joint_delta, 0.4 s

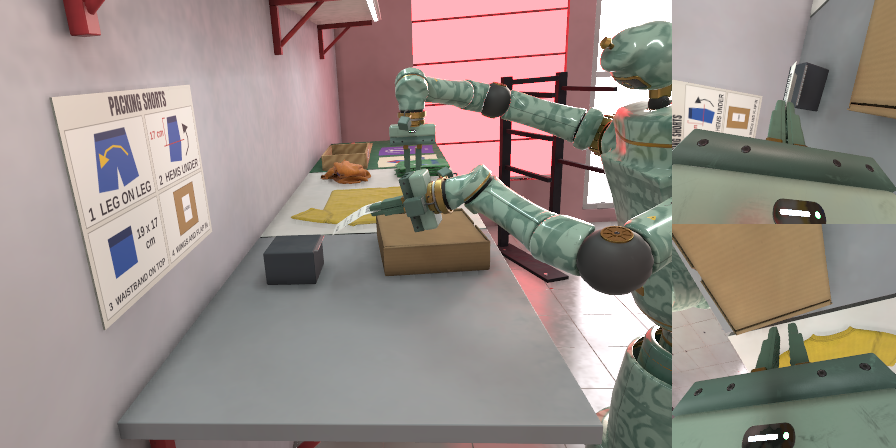R joints 130 27 -97 69 -116 123 -89, 638 -186 174, 1 1 -100, 100 -2 1, 14. L joints 93 37 -72 106 34 -60 -6, 724 86 158, 91 -35 -24, -25 0 -97, 0. Torso joints 147. Base. Camera 690 1085 435, 12 -95 -29, -99 -10 -7

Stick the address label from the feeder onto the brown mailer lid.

R493497510494486509638503 L481485511588515370569503 B500500500
